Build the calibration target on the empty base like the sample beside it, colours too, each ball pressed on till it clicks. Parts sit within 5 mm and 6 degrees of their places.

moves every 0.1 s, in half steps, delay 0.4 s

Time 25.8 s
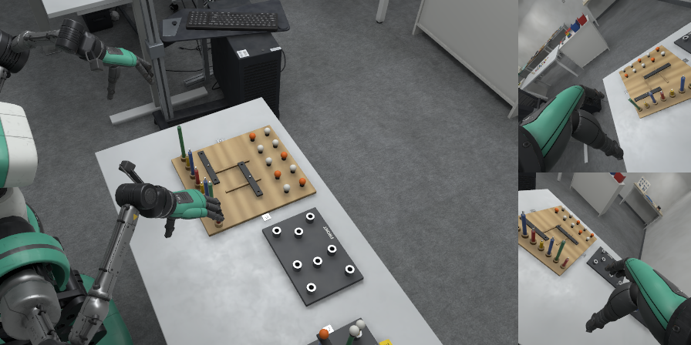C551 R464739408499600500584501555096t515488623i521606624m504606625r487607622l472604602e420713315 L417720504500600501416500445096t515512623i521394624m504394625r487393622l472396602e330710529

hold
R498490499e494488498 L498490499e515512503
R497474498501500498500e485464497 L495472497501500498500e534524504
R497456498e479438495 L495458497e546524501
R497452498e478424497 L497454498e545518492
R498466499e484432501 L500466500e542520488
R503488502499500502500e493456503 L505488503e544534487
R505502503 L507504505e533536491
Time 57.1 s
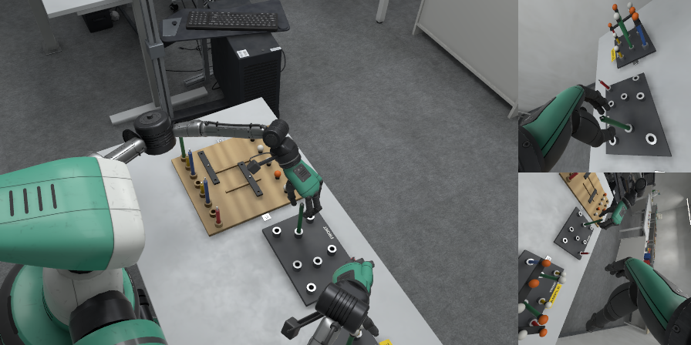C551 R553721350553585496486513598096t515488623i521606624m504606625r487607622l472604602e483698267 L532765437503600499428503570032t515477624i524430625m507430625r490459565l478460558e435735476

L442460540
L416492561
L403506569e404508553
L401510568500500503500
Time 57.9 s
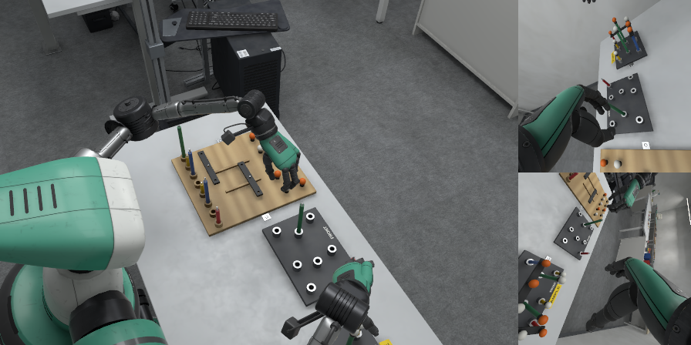C551 R553721350553585496486513598096t515488623i521606624m504606625r487607622l472604602e483698267 L517750448503600499428503570032t515477624i524430625m507430625r490460566l479461560e423730484

L403512569
L404512567500500503500
L402512566
L402512566500500503500
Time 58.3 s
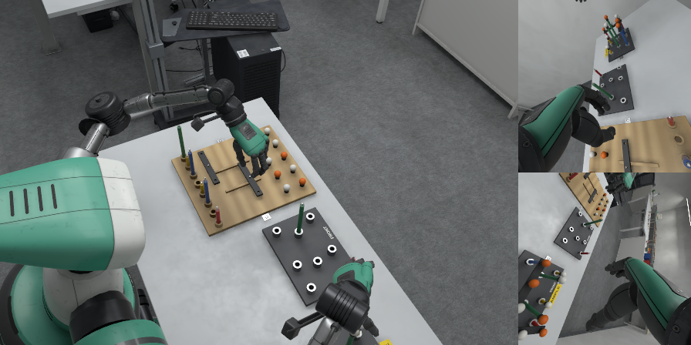C551 R553721350553585496486513598096t515488623i521606624m504606625r487607622l472604602e483698267 L495753463502600500428502570032t515477624i524430625m507430625r490460566l479461560e403732490

L404510567
L404512567500500503500
L407512567
L426520553500500503500
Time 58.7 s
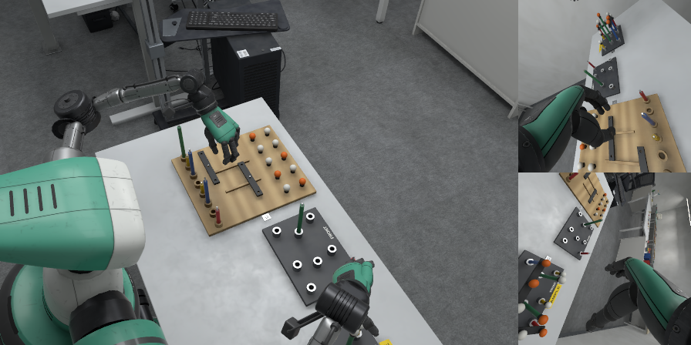C551 R553721350553585496486513598096t515488623i521606624m504606625r487607622l472604602e483698267 L475756476502600500428501570032t515477624i524430625m507430625r490460566l479461560e382731490

L457532531
L483536510
hold
hold
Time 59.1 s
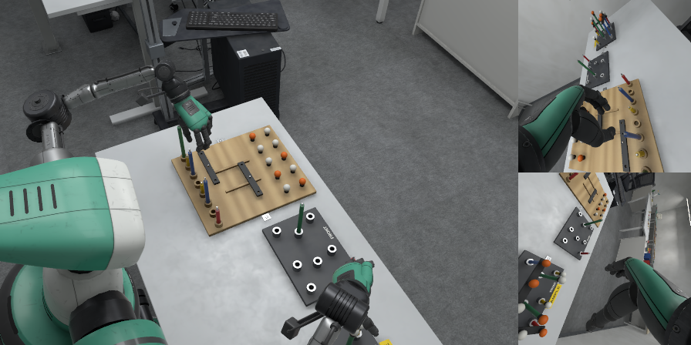C551 R553721350553585496486513598096t515488623i521606624m504606625r487607622l472604602e483698267 L456758489501600500428500570032t515477624i524430625m507430625r490460566l479461560e365727486

hold
L500514500t500498500i500502500m500503500
L502530501t500495500i500504500m500505500
L502540501502500501500m500505500
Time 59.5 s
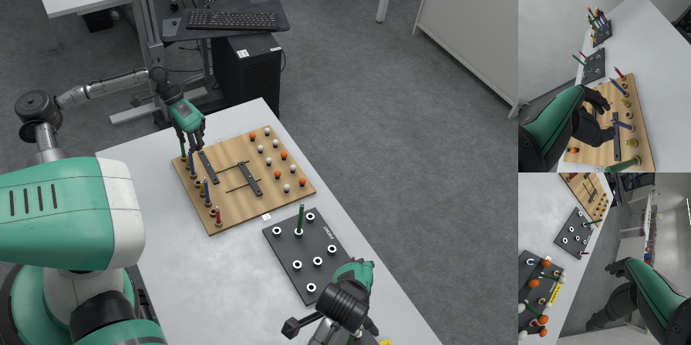C551 R554721350553585496486513598096t515488623i521606624m504606625r487607622l472604602e483698267 L453763492500600500428500570032t515477624i524430625m507430625r490460566l479461560e360725484

L501540498t500496500i500504500m500506500
L501538498t500496500i500504500m500506500
L498532499i500504500m500506500
L499520502t500496500i500504500m500506500
Lt500496500i500504500m500506499
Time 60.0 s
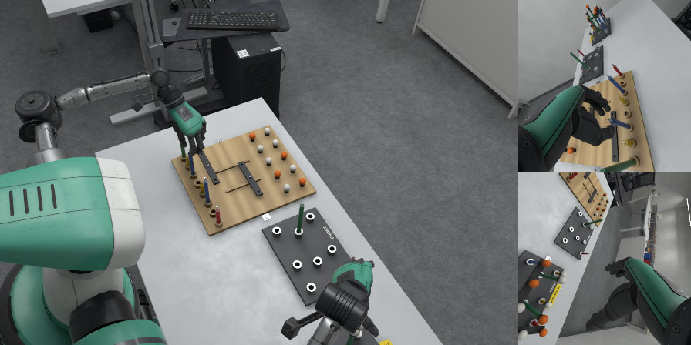C551 R553721350553585496486513598096t515488623i521606624m504606625r487607622l472604602e483698267 L453768492500600500428499570025t515473624i524433625m507434626r490460566l479461560e360726484

L500500500t500496500i500504500m500506499
Lt499496500i500504500m500505500
Lt499496500i500505500m500505500
Lt500496500i500505500
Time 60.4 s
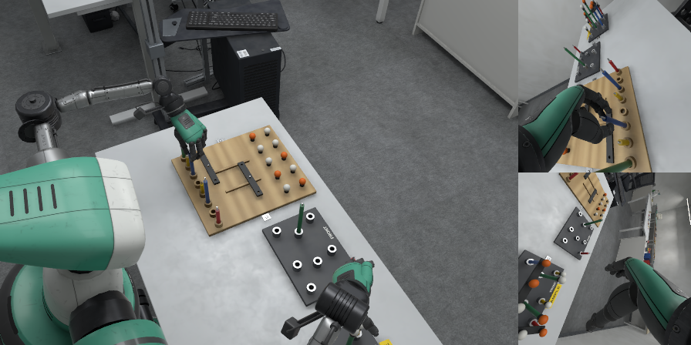C551 R553721350553585496486513598096t515488623i521606624m504606625r487607622l472604602e483698267 L453775492499600501428499570015t515469624i524438625m507441626r490460566l479461560e360726484

Lt500499500i499501500m500501500
Lt501494498i499502499m499501499r500500499l500500499
Lt501490496i498503498m499503498r500500497l500500497
L500498500t501488496i499505498m499504498l501500497
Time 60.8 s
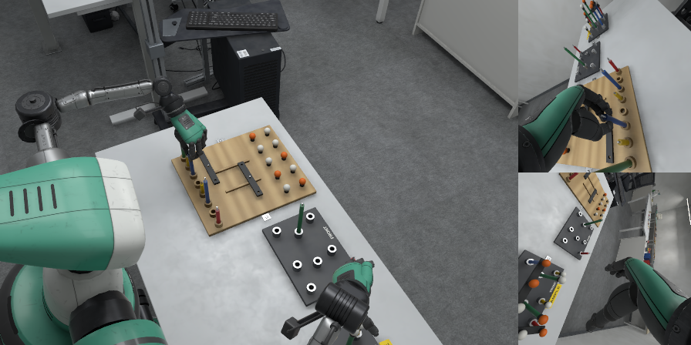C551 R553721350553585496486513598096t515488623i521606624m504606625r487607622l472604602e483698267 L453775492500600501428499570005t515465624i524442625m507447625r490460566l479461560e360726484

L500494500t501492498m500503499r500500497
L500486500t501495499i499507498m500501500r500500497l501499497
L500470500
L500452500t502494498r500500497
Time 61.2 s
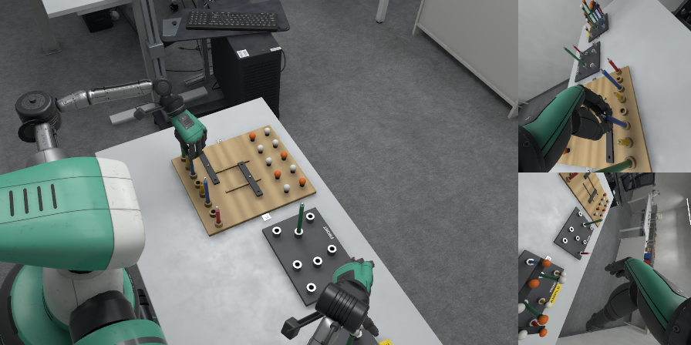C551 R553721350553585496486513598096t515488623i521606624m504606625r487607622l472604602e483698267 L453775492500600501428499570003t515463624i524442626m506449625r490460565l479461559e360726484

L501428498r500500497l500500498
L507416493
L528426471
L551452445m500499500r499499498l500499499
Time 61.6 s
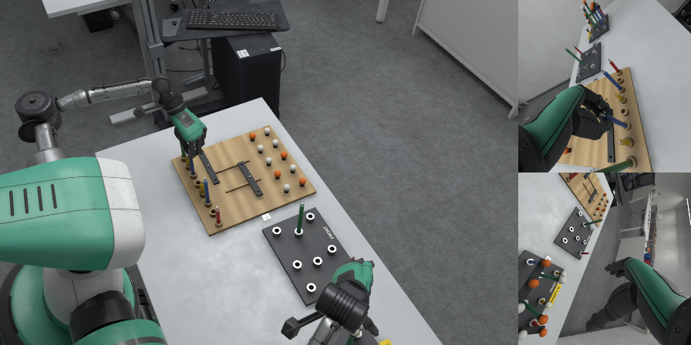C551 R553721350553585496486513598096t515488623i521606624m504606625r487607622l472604602e483698267 L453773492499600501428499570001t514462624i524442626m506451624r490460562l479461556e360726484

L568480428
L574498422t502492498i498508497m501500500l500499499e557514520
L576506419t501494498i498507497r500499499l500499499e559510517
L575508418
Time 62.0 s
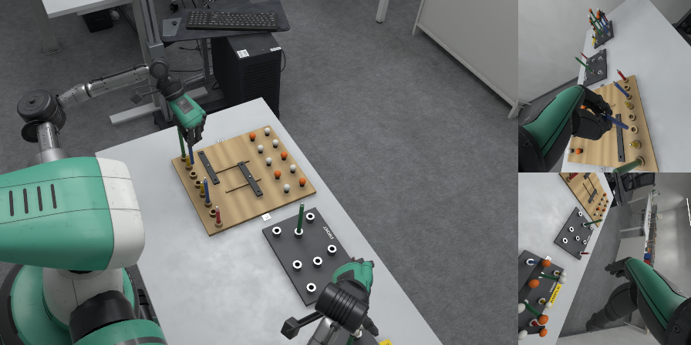C551 R553721350553585496486513598096t515488623i521606624m504606625r487607622l472604602e483698267 L455757490500600501428499570000t514462624i524442626m506451624r491460559l479460553e363726485

L575510418t502492497i498508497r500499499
L576508419498500499500t502491497r500499499
L576508419i498509497m499500500l500500499
L575508418r500498499
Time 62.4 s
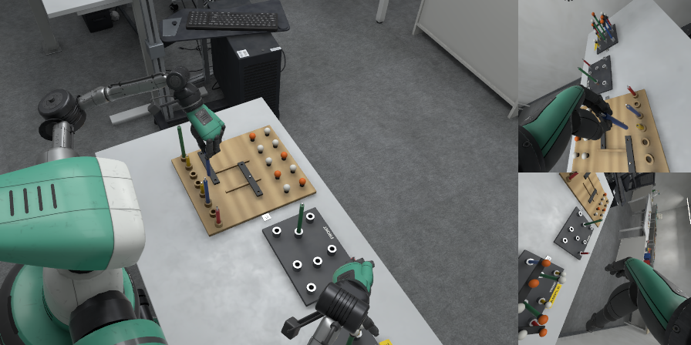C551 R554721350553585496486513598096t515488623i521606624m504606625r487607622l472604602e483698267 L468755477499600501428498570001t515462624i524442626m506451624r490459557l478459552e375729489

L575508418e588506493
L576508419e590502487
L576508419e589502482
L576508419
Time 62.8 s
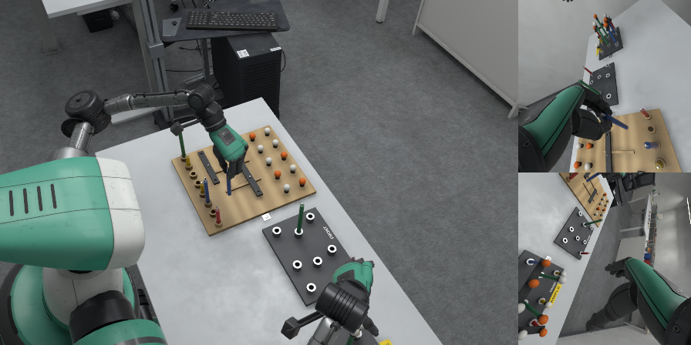C551 R553721350553585496486513598096t515488623i521606624m504606625r487607622l472604602e483698267 L485757458499600501428499570000t515462624i524442625m506451624r490458556l478458551e391732491

L574508420
L575508421
L576506419
L576506419e583494448
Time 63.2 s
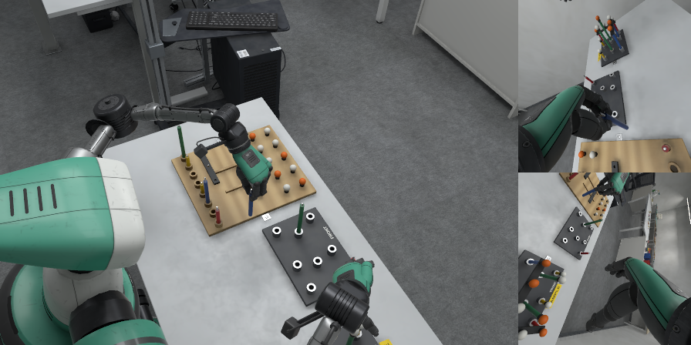C551 R553721350553585496486513598096t515488623i521606624m504606625r487607622l472604602e483698267 L501759442499600501428499570000t514462624i524442625m506451624r490457556l478458551e410733488

L574508422e577492446
L568512431e568494445
L545526453
L521534481
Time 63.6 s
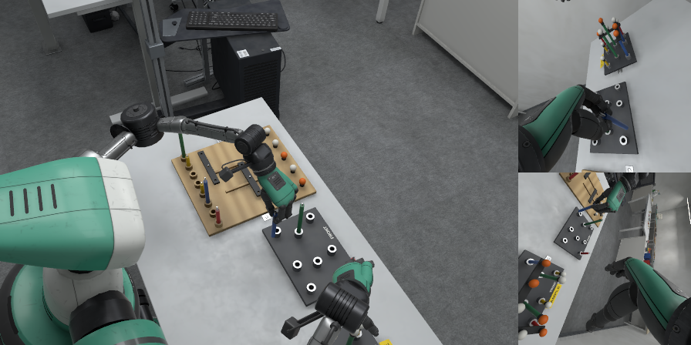C551 R553721350553585496486513598096t515488623i521606624m504606625r487607622l472604602e483698267 L516761426499600501428499570000t514462624i524442625m506451624r490457556l478458551e429734480

L503528500
L500510503500500497500t502495498i498508497m501498501
L499500502
hold
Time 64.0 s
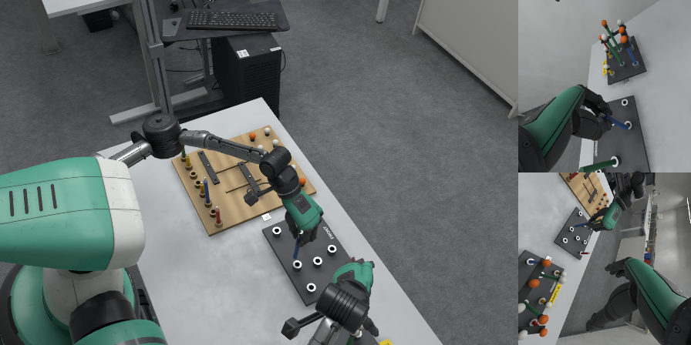C551 R554721349553585496486513598096t515488623i521606624m504606625r487607622l472604602e483697267 L529764412499600501428499570000t514462624i524442625m506451624r490457556l478458551e443733470

hold
Li499505498l501501502
Lt502494499
hold
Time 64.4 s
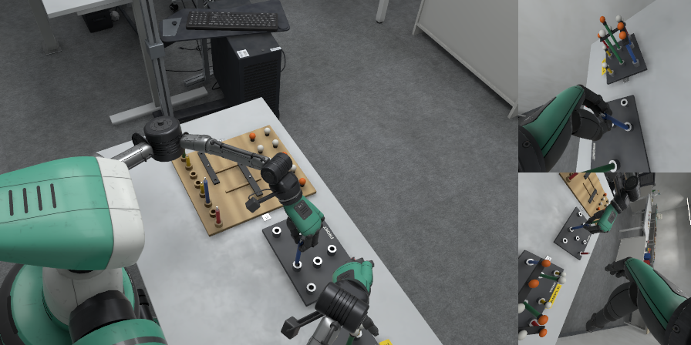C551 R553721350553585496486513598096t515488623i521606624m504606625r487607622l472604602e483698267 L530767411500600501428500570001t514463623i524443625m506451624r490457556l478458551e442735470

Lr500501500l501501501
hold
Ll501501501
hold
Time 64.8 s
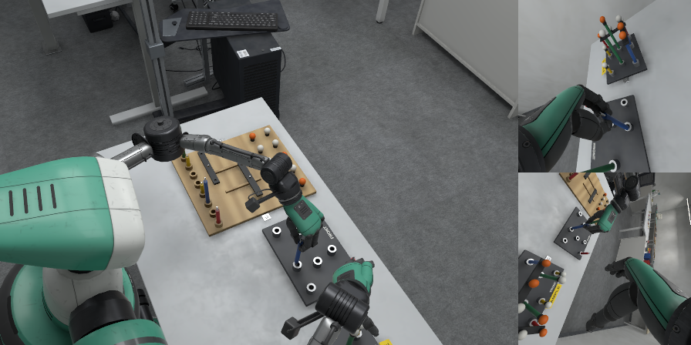C551 R553721350553585496486513598096t515488623i521606624m504606625r487607622l472604602e483698267 L530767411500600501428500570001t515463623i524442625m506451624r490456556l478459551e442735470

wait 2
L499500504496500499500
L500502507491500499500
hold
L499502502
L498506499
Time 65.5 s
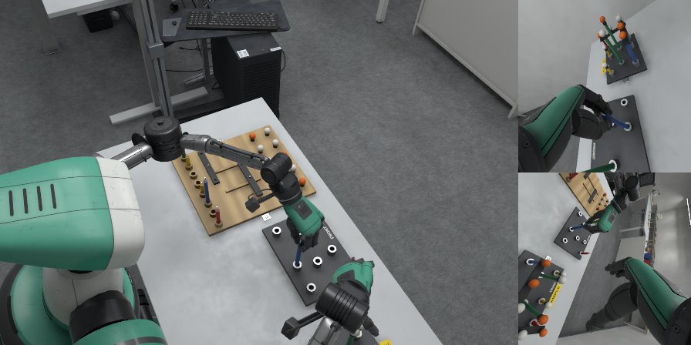C551 R553721350553585496486513598096t515488623i521606624m504606625r487607622l472604602e483698267 L530767411500600501428500570001t515462624i524442625m506450625r490457556l479461553e442735470

L500514500
L500520500
L499526502498500499500
L497522500
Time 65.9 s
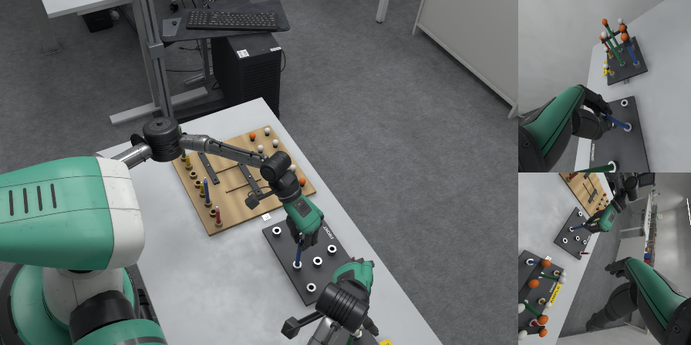C551 R553721350553585496486513598096t515488623i521606624m504606625r487607622l472604602e483698267 L530768412501600497428503570001t515462624i524442625m506450625r490457556l479461553e441736471

L500516500
hold
L500502500
hold
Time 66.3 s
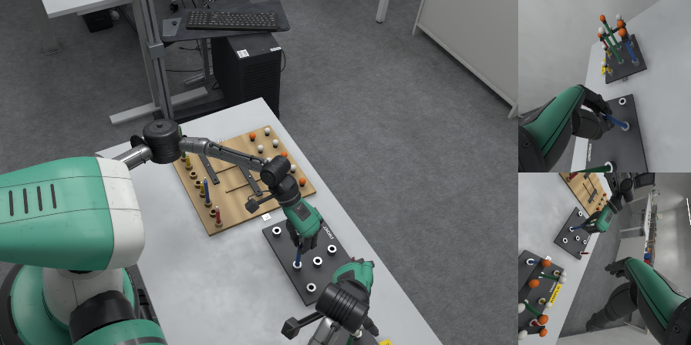C551 R553721350553585496486513598096t515488623i521606624m504606625r487607622l472604602e483698267 L530772412501600497428503570001t515462624i524442625m506450625r490457556l479461553e441738471

hold
hold
L498500499t501497499i499503499m500499500
Lt499500500i500501500m500499500
Lt500501500i500499500
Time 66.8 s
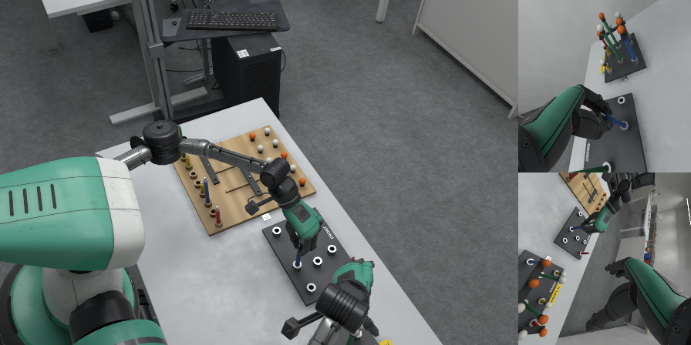C551 R553721350553585496486513598096t515488623i521606624m504606625r487607622l472604602e483698267 L530774412501600496428504570001t515462624i524442625m506450625r490457556l479461553e440740471

L500498500t500502500i500499500m500498500
Lt500503500i500498500m500497500
Lt500503500i500497500m500496501
Lt500508500i500492499m500487500r500501502l500500502
Lt500512501i500489500m500483501r500502506l500500503
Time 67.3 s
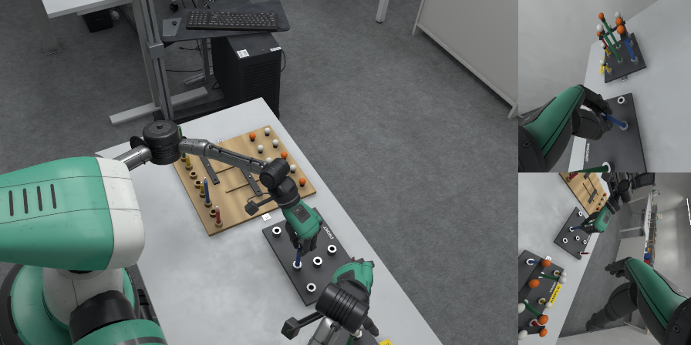C551 R553721350553585496486513598096t515488623i521606624m504606625r487607622l472604602e483698267 L530774412501600496428504570003t515463624i524440626m506450624r490457556l479461553e440740471

Lt500510501i500493500l500501503
Lr500501503l500500502
Lt501502500r500500502l500500502
Lm500499500r500500502
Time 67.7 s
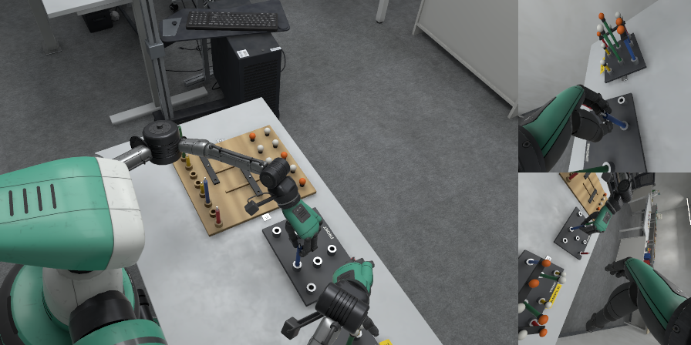C551 R553721350553585496486513598096t515488623i521606624m504606625r487607622l472604602e483698267 L530774412501600496428504570009t514466624i524438626m506446625r490457556l479461553e440740471

Ll500500502
Lr500500502
Lr500500502l501500502
hold
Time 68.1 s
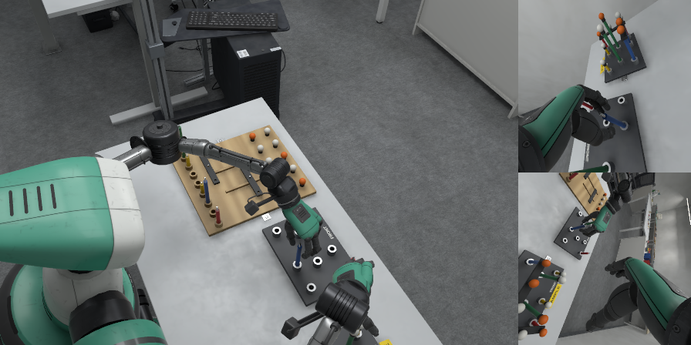C551 R553721350553585496486513598096t515488623i521606624m504606625r487607622l472604602e483698267 L530774412501600496428504570032t515476625i524429626m506430625r490460562l479461557e440740471

L500488500r500500501
L500468500
L500446500
L498436499e508464499
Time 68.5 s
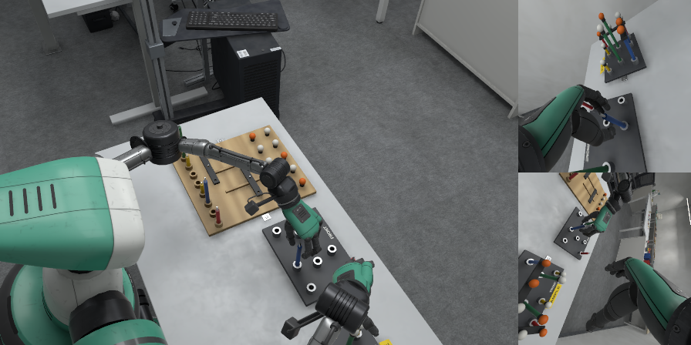C551 R553721350553585496486513598096t515488623i521606624m504606625r487607622l472604602e483698267 L530774412501600496428504570032t515477625i524429626m506430625r490460564l478461558e440740471

L490432508
L471436524502500501500
L449454545
L430478558
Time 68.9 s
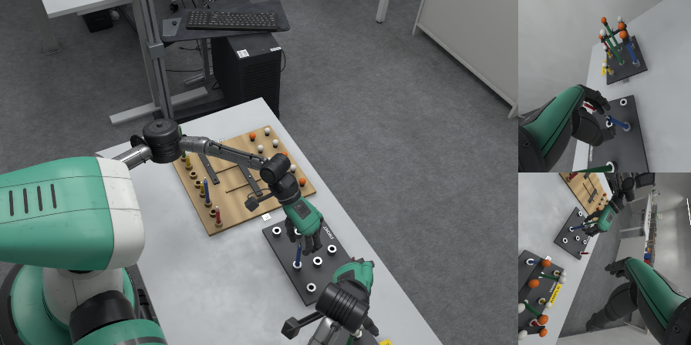C551 R553721350553585496486513598096t515488623i521606624m504606625r487607622l472604602e483698267 L530769412501600496428504570032t515477625i524429626m506430625r490459566l479461560e441738471

L418498567502500501500
L415504570
L415504570e407502545
L417506569e405498538
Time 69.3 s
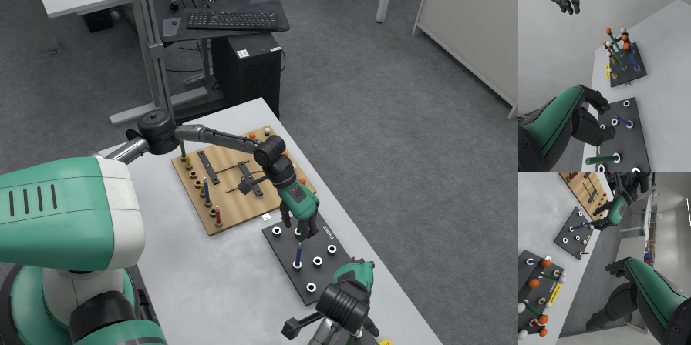C551 R554721350553585496486513598096t515488623i521606624m504606625r487607622l472604602e483698267 L526757415501600497428503570032t515477625i524429626m506430625r490459566l479461560e437732475

L417504569502500501500
L416504568
L415504570503500502500
L416504571
